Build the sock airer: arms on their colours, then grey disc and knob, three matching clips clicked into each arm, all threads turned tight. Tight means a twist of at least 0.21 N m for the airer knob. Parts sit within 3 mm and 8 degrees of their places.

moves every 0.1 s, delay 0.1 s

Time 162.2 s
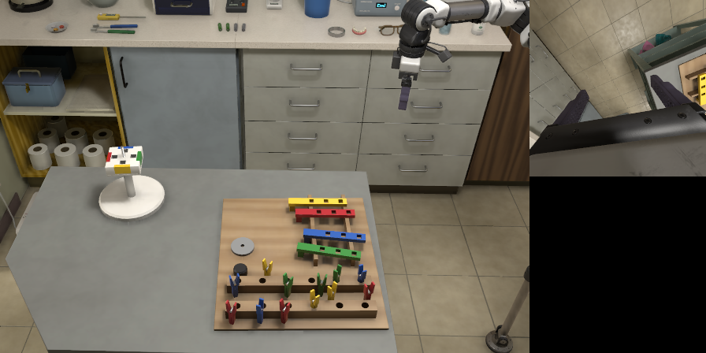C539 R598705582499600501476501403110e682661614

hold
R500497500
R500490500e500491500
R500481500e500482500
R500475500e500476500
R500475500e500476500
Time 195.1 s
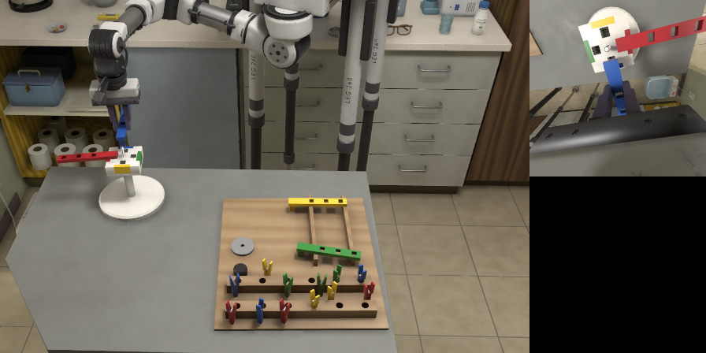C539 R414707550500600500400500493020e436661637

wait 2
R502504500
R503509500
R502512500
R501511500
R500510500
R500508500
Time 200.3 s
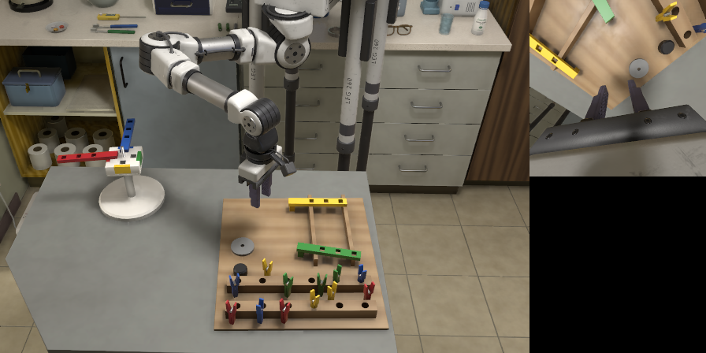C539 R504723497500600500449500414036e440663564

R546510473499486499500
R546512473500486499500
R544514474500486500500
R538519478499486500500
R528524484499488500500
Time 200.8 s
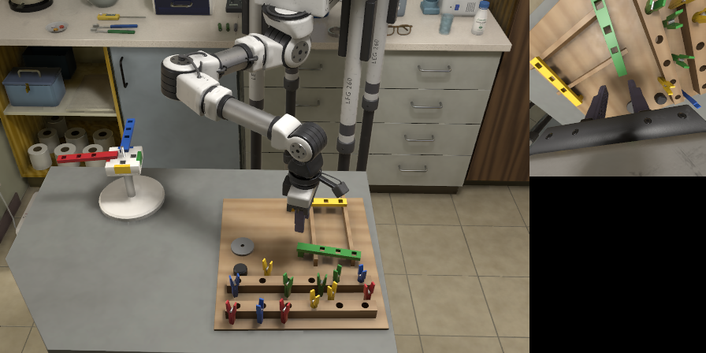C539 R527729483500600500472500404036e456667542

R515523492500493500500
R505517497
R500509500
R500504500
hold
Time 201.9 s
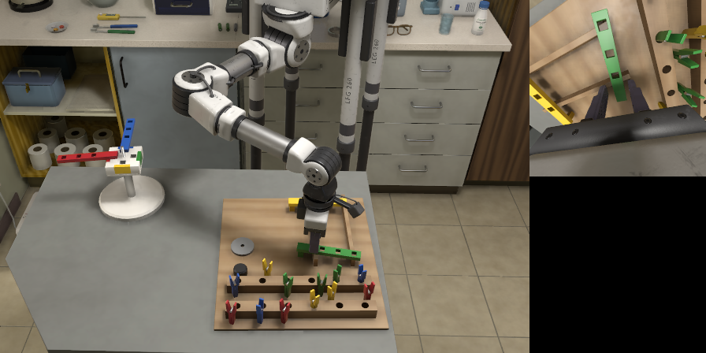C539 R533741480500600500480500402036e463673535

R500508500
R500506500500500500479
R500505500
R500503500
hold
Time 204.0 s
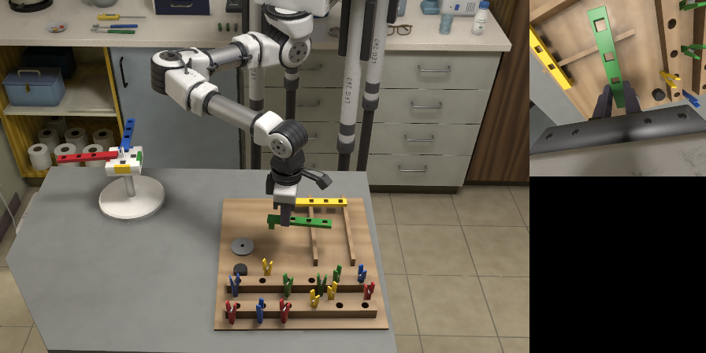C539 R513729491500600499486499401020e447668552

R452483526501497500500
R451483525500497500500
R451482525500497500500
R451483525500496500500
R452483525500496500500
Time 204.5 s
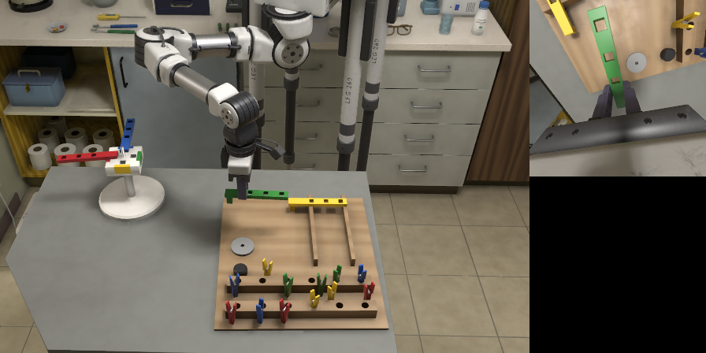C539 R489720504500600500492500400020e435664577

R452483525501497500500
R452483526501497500500
R452483526500497500500
R452483526500497500500
R451483525500497500500
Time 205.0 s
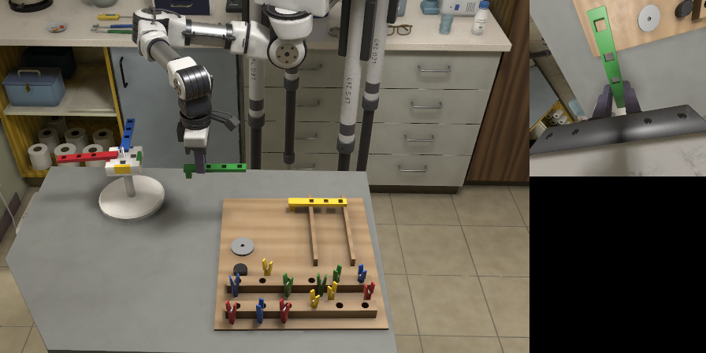C539 R464711517501600500498500400020e430663600

R451483525500496500500
R451484526e506485535
R453486525500497501500e507484532
R457494523500497501500
R465504518500496500500
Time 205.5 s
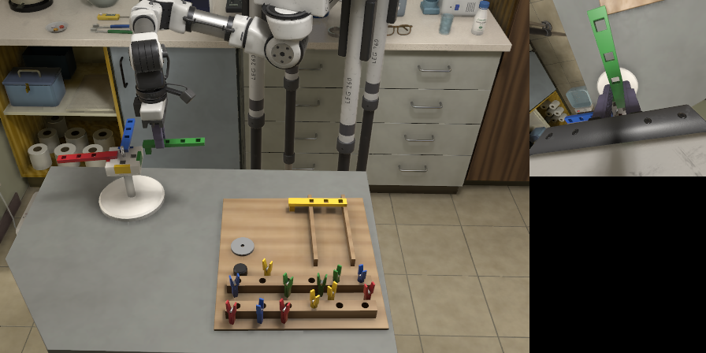C539 R439703530500600500504500400020e432659619

R478511511
R492513504
R499509500
hold
R500501500
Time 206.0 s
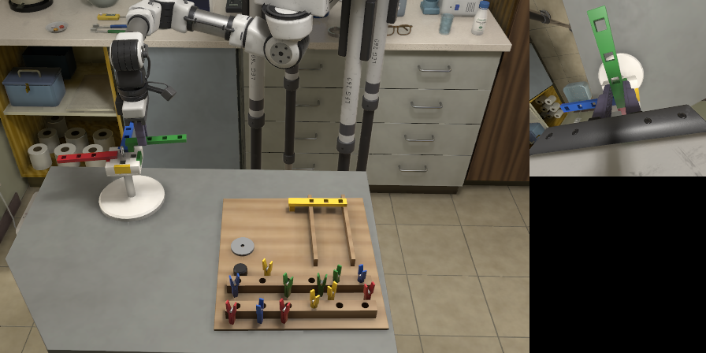C539 R429707535500600500507500400020e432662625

hold
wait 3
R501503500500501500500
R502507501500502500500
R502510501
R501511501
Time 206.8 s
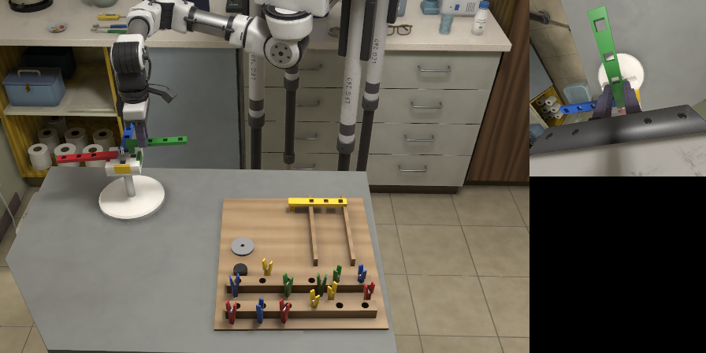C539 R430708536500600500506500400020e432663625

R500510500
R499508500
hold
R500502500
hold
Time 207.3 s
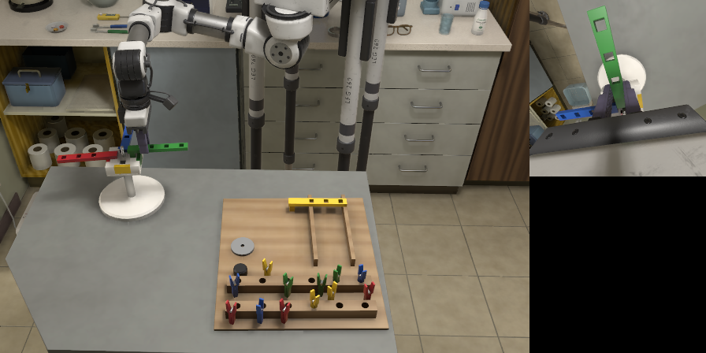C539 R430713536500600500505500400020e432665625

hold
R500505500
R500510500
R500511500
R500508500
R500504500
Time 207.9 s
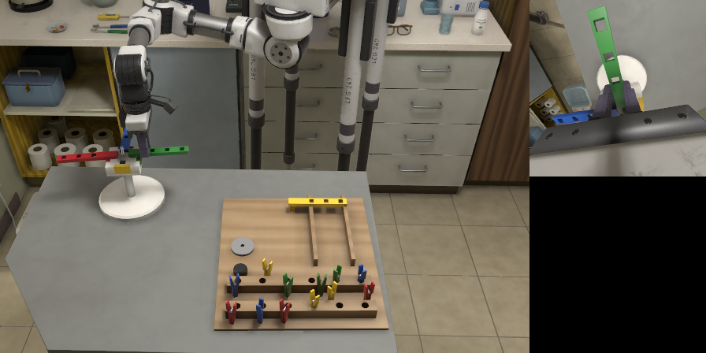C539 R430716536500600500505500400020e432667625

hold
hold
R500501500500500500516
hold
hold
hold
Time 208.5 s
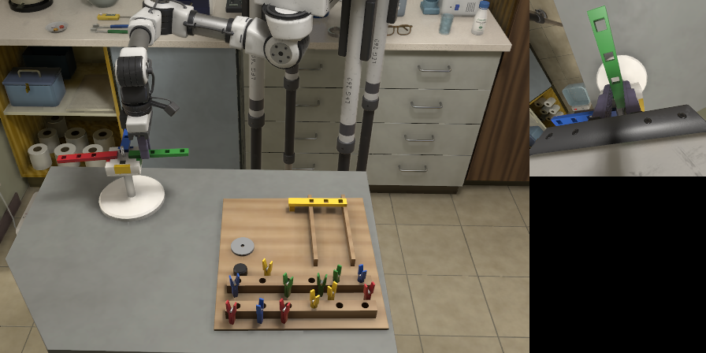C539 R430717536499600500505500400020e432667625

hold
hold
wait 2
R501491500
R504482499
R517476497
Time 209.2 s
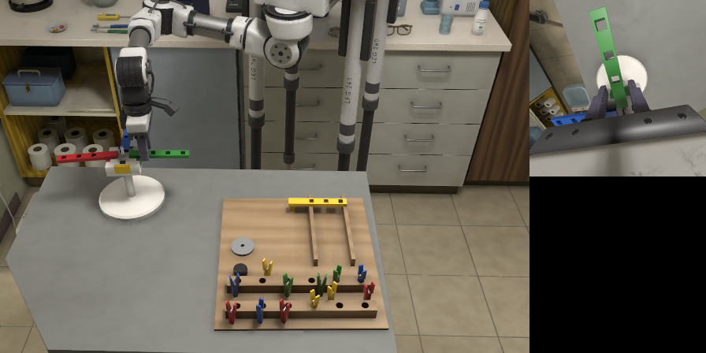C539 R430716536500600500505500400036e432667626

R533479495
R545488493500501500500
R551498493
R553506492
R553509492
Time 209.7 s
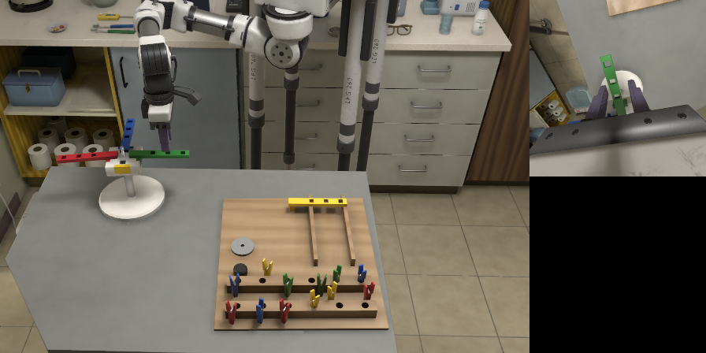C539 R447708533500600500504500400036e432661622

R553510492501501499500
R553510492
R553510492500501500500
R553511492
R552510492500501500500
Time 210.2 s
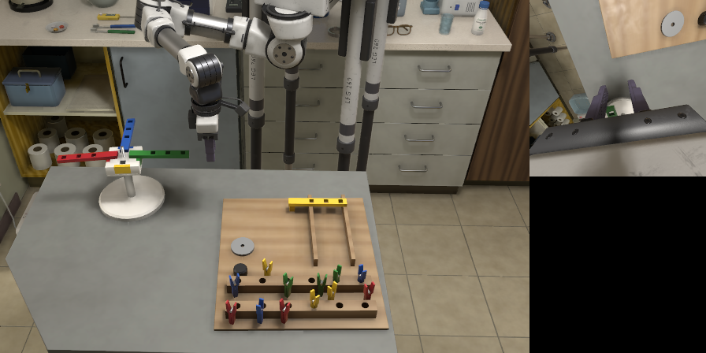C539 R474713529500600500503500400036e431659608

R552510492
R553510492500501499500
R553511493
R552511492500501500500
R552512492
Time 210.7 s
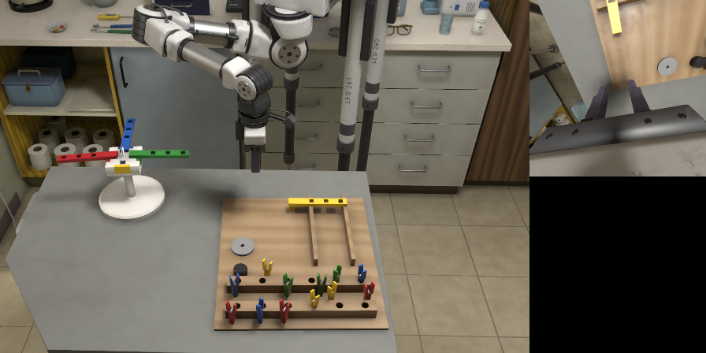C539 R501719525500600500502500400036e434656585

R551517492
R547522493
R537528495500501499500
R525531497
R512527499499501500500
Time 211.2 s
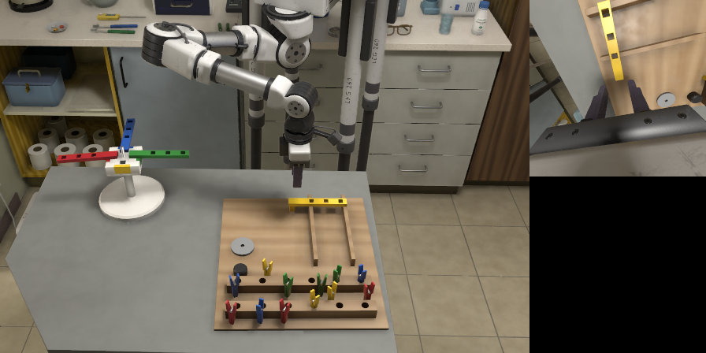C539 R525728521500600501500501400036e445656559

R504519499
R501509500
R500503500
R500501500
hold
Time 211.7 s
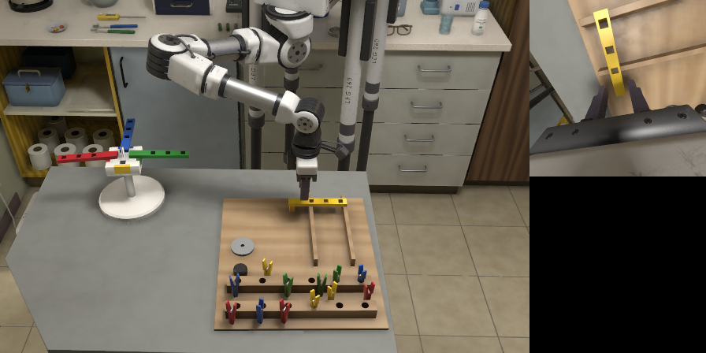C539 R528737521500600500500500400036e447660555

hold
hold
R498507501
R497514501
R498517501
R499515500
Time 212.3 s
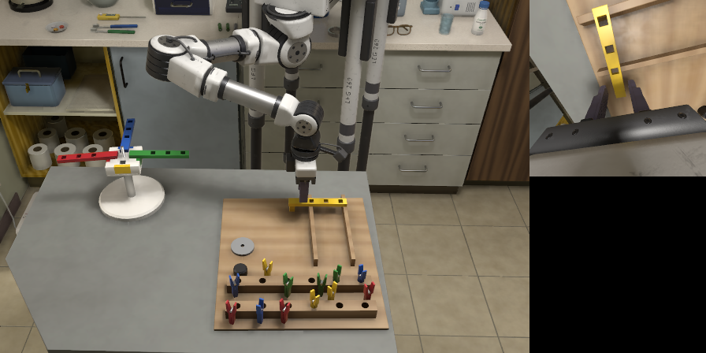C539 R528740521500600500500500400036e447662555

R500511500
R500508500500501500479
R500505500
R500504500
hold
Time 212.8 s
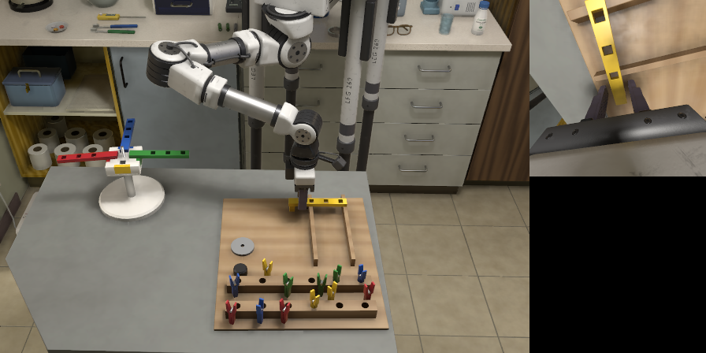C539 R528745521500600500499500400036e447664554

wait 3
R500500500500500500493
hold
R500500500500500500504
hold
R500499500
R500491500
R498481500
R490468500500504500500
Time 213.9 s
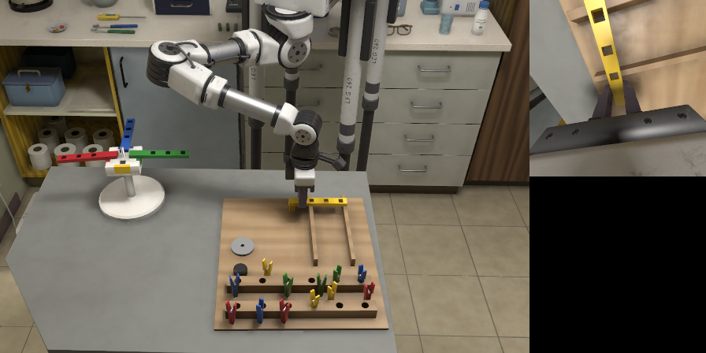C539 R528745521500600500499500400020e447664554

R481461500500510500500
R468460500500516500500
R458465500501519500500
R451472500501520500500
R448477500500520500500
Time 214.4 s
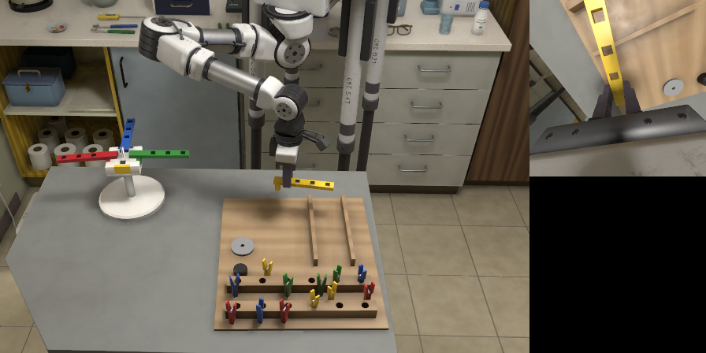C539 R516727521500600500479500402020e440654569

R446480501500520500500
R445482501500521500500
R445484500500521500500
R445484500500520501500
R445484501500520501500
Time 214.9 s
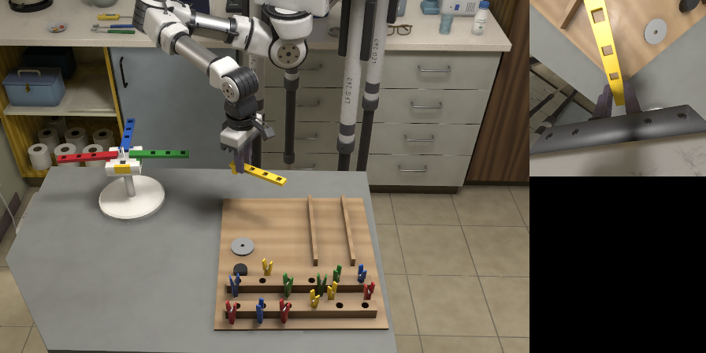C539 R488716522501600500446500416020e434650594

R445484501500520500500
R445484501500521500500
R445484500501521500500
R445484501501521501500
R445484501500520501500
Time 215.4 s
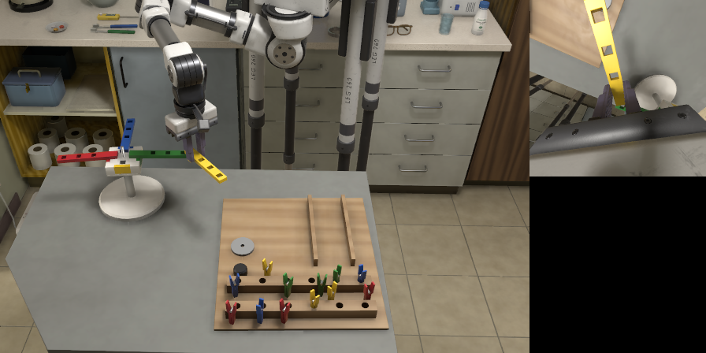C539 R460708522501600500419501441020e434648609

R445484501500520501500
R445485501500520500500
R444488500500520500500
R445493500500520501500
R454505500500517501500
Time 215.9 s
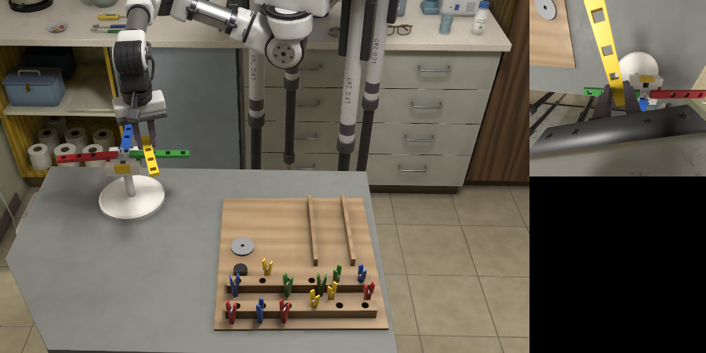C539 R432700523501600500404501473020e435646612

R466516501500513501500
R481520500500508501500
R493517500
R499510500
R500504500
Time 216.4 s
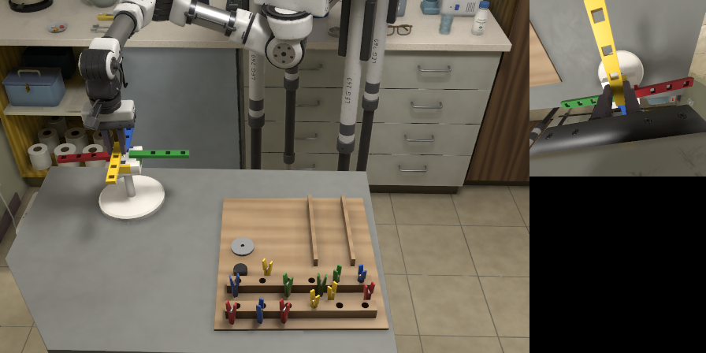C539 R416706523500600500400500493020e434649611

hold
hold
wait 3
R501504500
R501509500
R500512500
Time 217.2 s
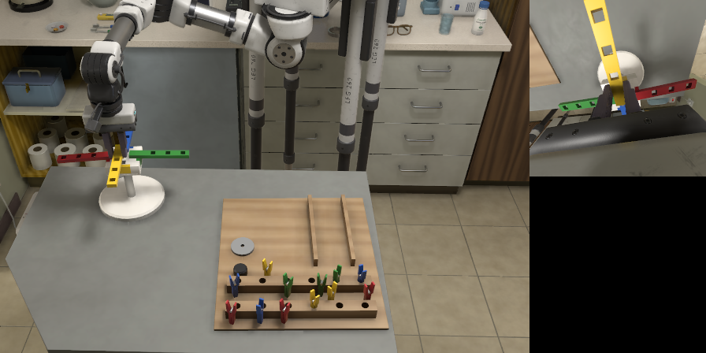C539 R417708523500600500400500493020e434650611

R500511500
R500509500
R500507500
R500505500
R500502500
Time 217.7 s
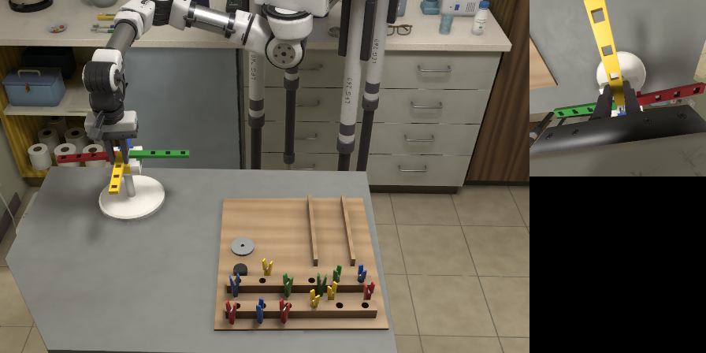C539 R417713523500600500400500493020e433652611

hold
hold
R500505500
R500511500
R500512500
R500508500
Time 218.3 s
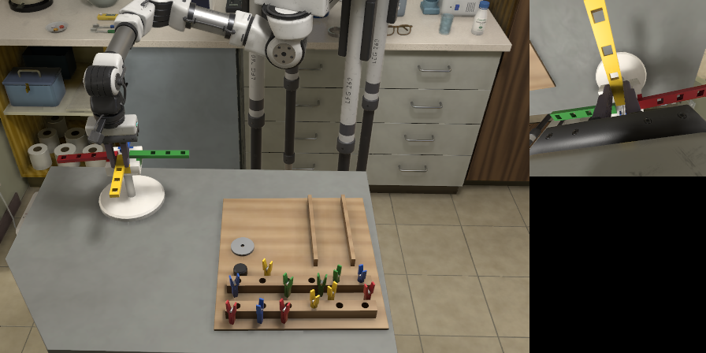C539 R417716523500600500400500493020e433654611

R500504500
hold
hold
R500501500500500500517
hold
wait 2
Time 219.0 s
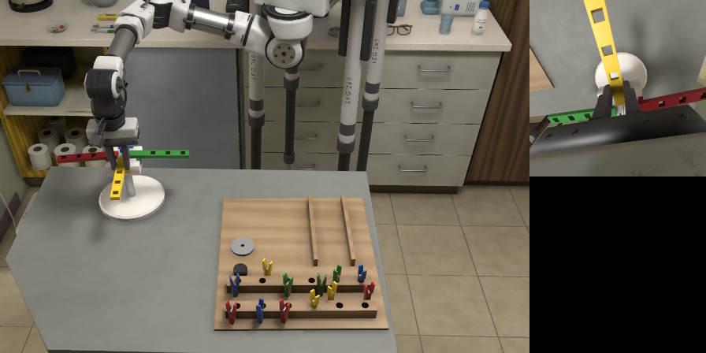C539 R417717523500600500400500493026e432654611

hold
hold
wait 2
R501490500
R504482498
R517478492
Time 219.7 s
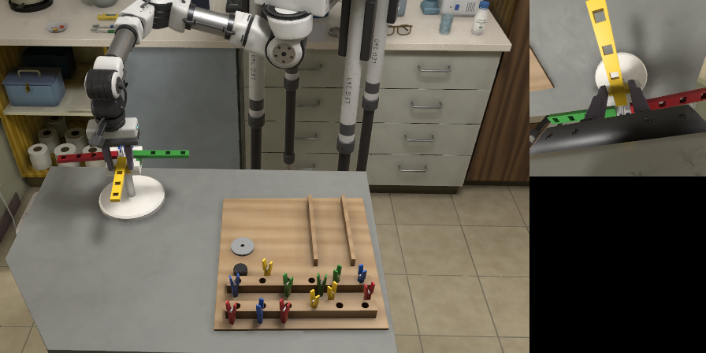C539 R417716523500600500400500493037e432654611

R531483485500500500539
R543494479500499500500
R549507477
R551515477
R551517477500499500500
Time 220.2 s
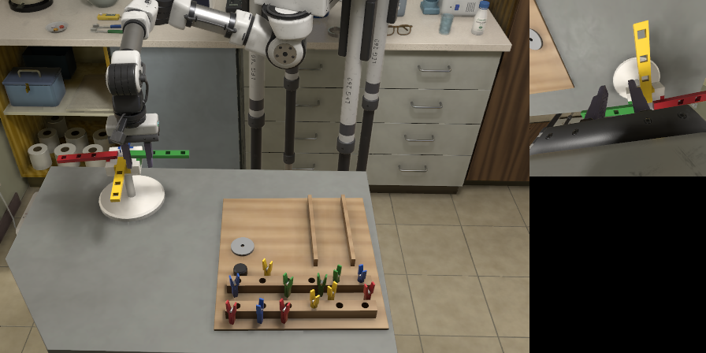C539 R433711515500600500400500492037e434650605

R551517476
R550518476
R550518476
R550518477500499500500
R550518477
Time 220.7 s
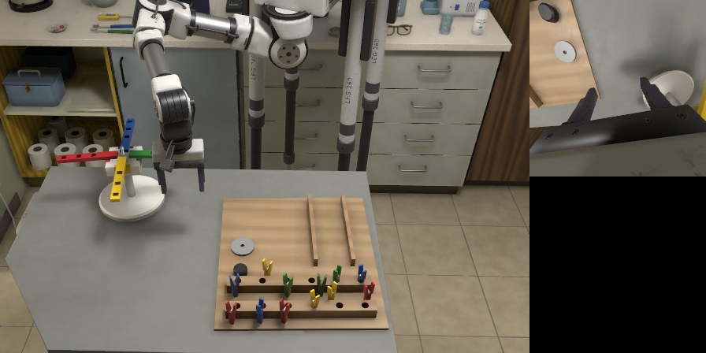C539 R459720503500600500400499492076e435651589

R550521478500499500500
R548524478500499500500
R544528479
R533533484500499499500
R522535490
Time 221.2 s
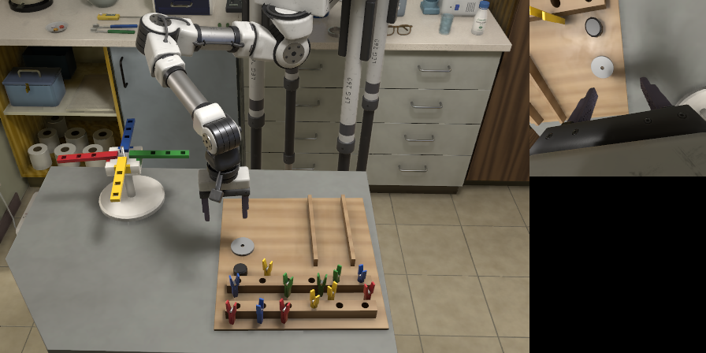C539 R483731491499600500401499490076e440655568

R510528496
R504518499
R500509500
R500504500
hold
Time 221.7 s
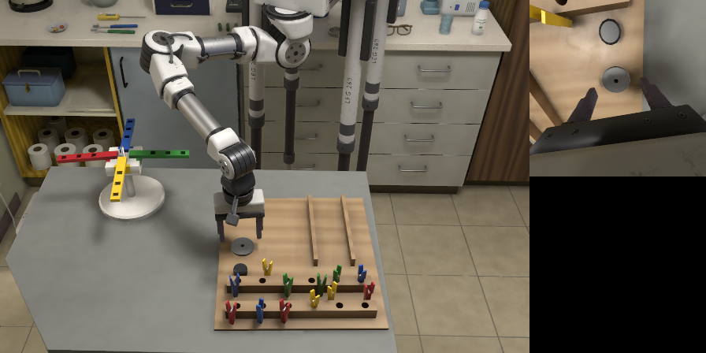C539 R489744489500600500401500489076e442662562

hold
R501507500
R503514500
R503517500
R501513501
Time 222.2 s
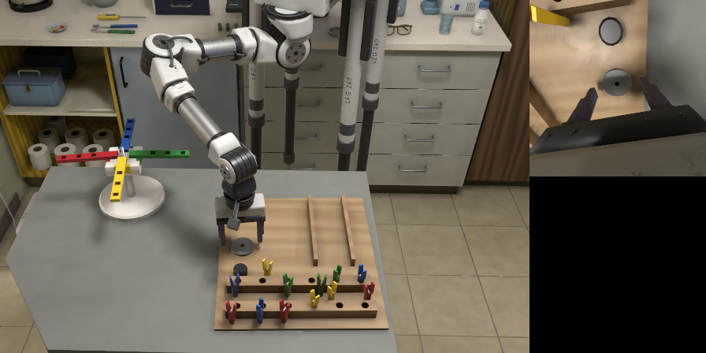C539 R490747489500600500401500489076e442663561

R500510501
R500507500500500501475
R500506499
R500504500500500500500
hold
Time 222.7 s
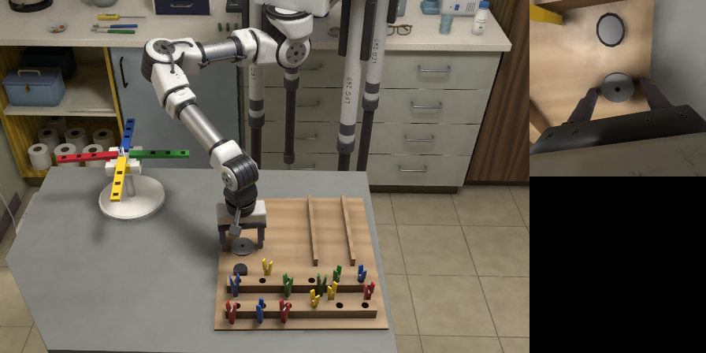C539 R490752489500600500401500489076e443666560

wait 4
R500500500500500500496
hold
hold
R499491500
R497481501
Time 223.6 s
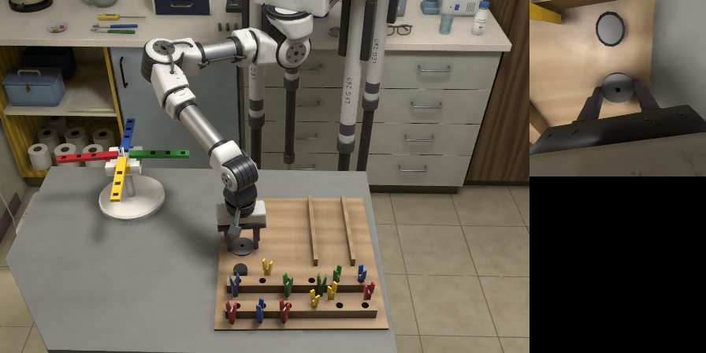C539 R490752489500600500401500489054e442666560

R489469506
R480463512e491482524
R469462519e487482535
R463466523
R458470525
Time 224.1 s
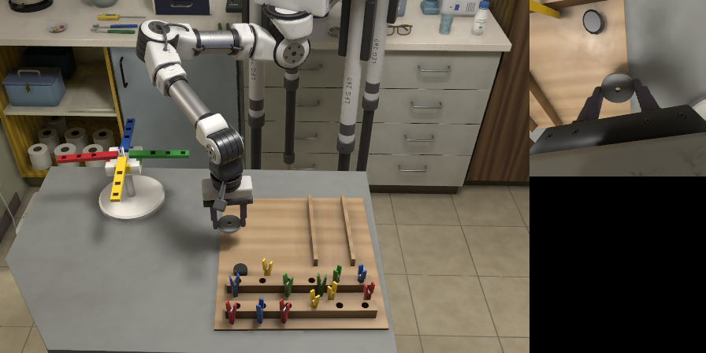C539 R481736495500600500401500489054e439659569

R457473526
R456474526
R456475527
R456475527
R456475527500500500500
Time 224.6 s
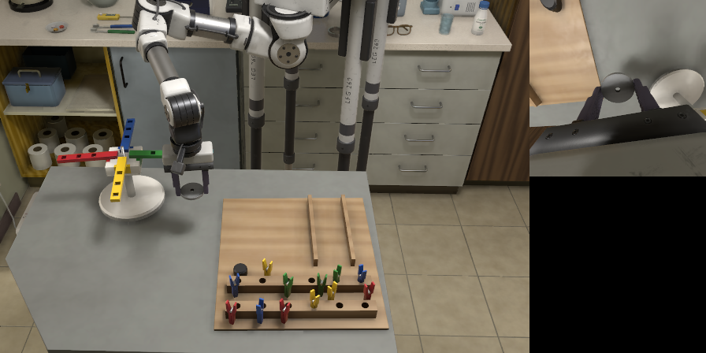C539 R459722508500600500401500489054e434651592

R457475527
R456475526
R457475526
R456475527500500500500
R456476527
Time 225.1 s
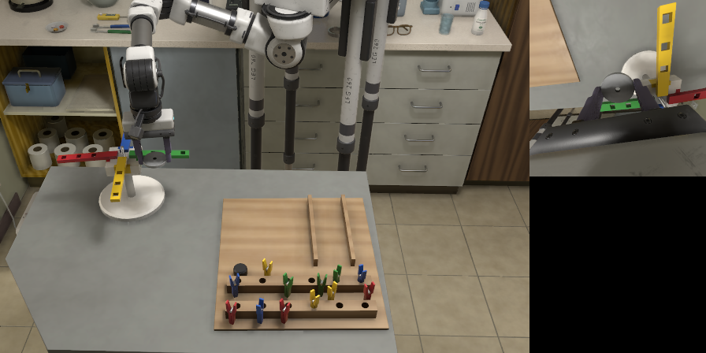C539 R436709522500600500401500489054e434648610

R456478527
R460487524
R467497520
R480507512
R492511505
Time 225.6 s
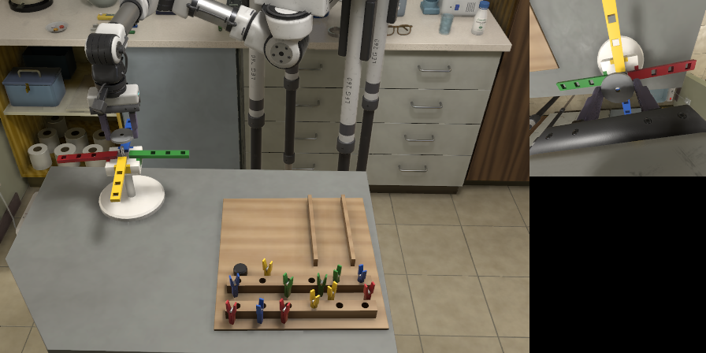C539 R417702534500600500401500489054e436647622

R499509501
R500504500
hold
hold
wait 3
R501505500
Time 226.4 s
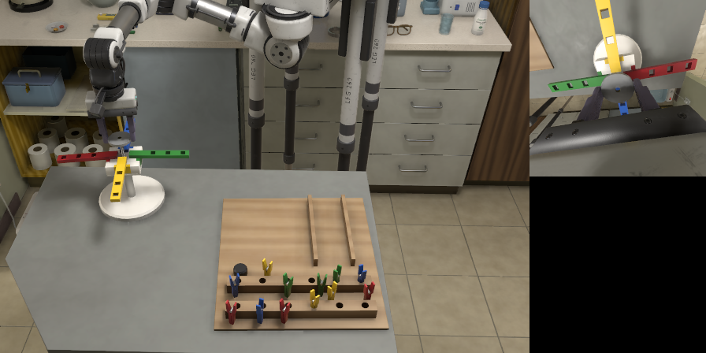C539 R416705535500600500401500489054e436649622

R501509500
R500512500
R500511500
R500510500
R500508500
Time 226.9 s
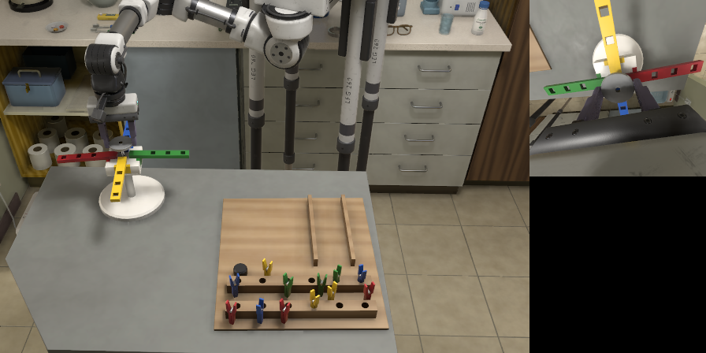C539 R416709535500600500401500489054e435650623

R500505500
hold
hold
hold
R500503500
R500507500
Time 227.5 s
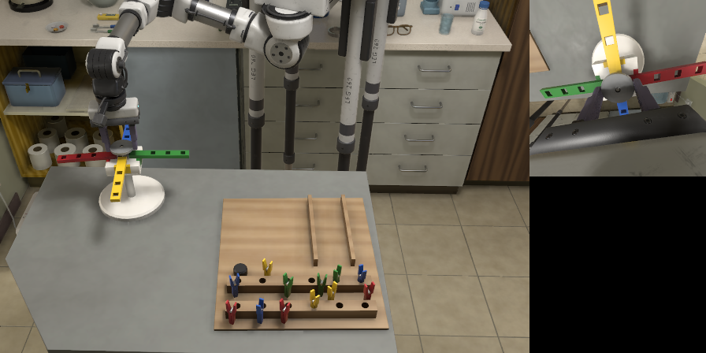C539 R416711535500600500401500489054e435652623

R500509500
R500507500
R500504500
hold
hold
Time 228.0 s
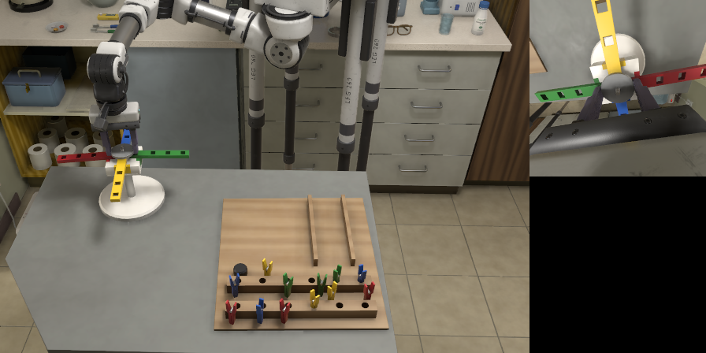C539 R416714535500600500401500489054e434653623

hold
R500500500500500500514
hold
hold
hold
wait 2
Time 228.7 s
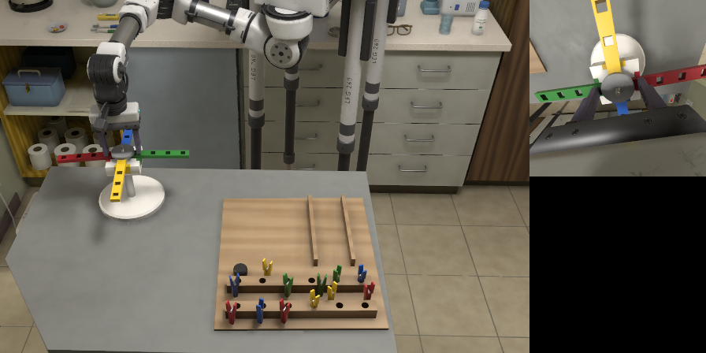C539 R416715534500600500401500489068e434653623

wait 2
R501491500
R502481498
R511473490500499500500
R521473480500498500478
R532484472500497500500
R538498466
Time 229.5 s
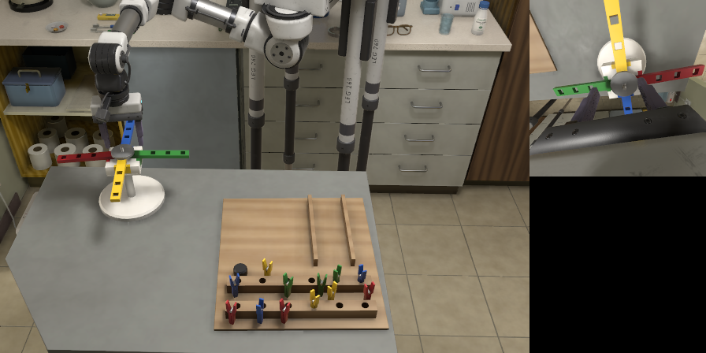C539 R420705531500600500401500488068e435648620

R540509465500498500500
R539514465500497500500
R539517466
R540519466500497499500
R539519465
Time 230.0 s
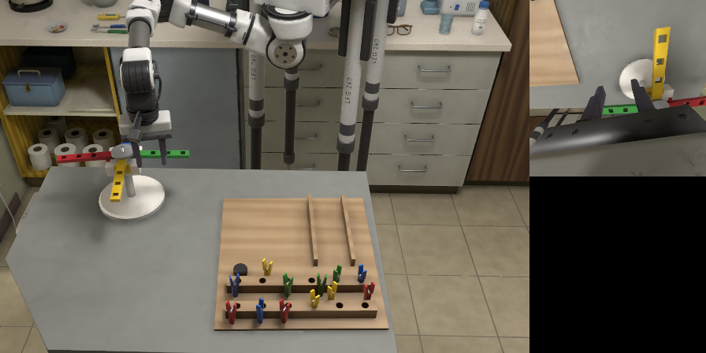C539 R440709513499600500401500483046e434648603

R538519465500498500500
R538518466500498501500
R539518467500497500500
R539518466499497500500
R539519466499497500500
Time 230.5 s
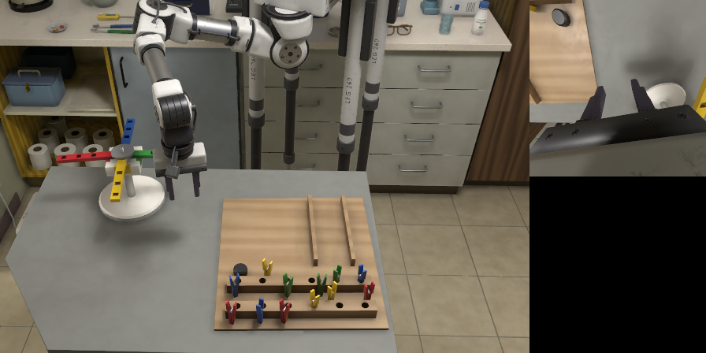C539 R460718496500600501402500479046e436652582

R539519466
R538519466500498500500
R538520466500497500500
R536522468500497500500
R530527474499498500500
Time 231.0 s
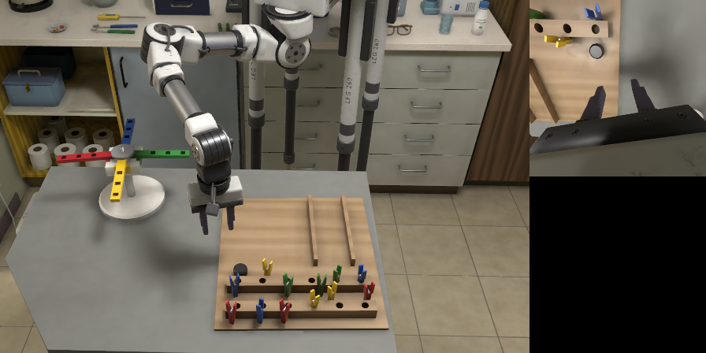C539 R479728478500600500403500475046e444658560

R522529481499498500500
R512525490
R504517496
R500509500
hold
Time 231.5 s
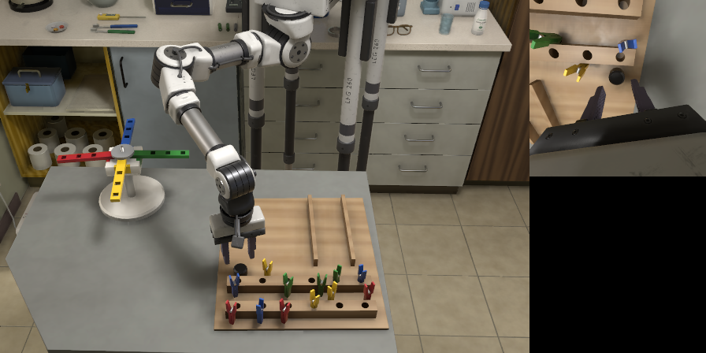C539 R489741469500600500404500472046e450665549

hold
R500500500
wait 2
R500502499500505500500
R501504497500509500500
R501507496500512500500
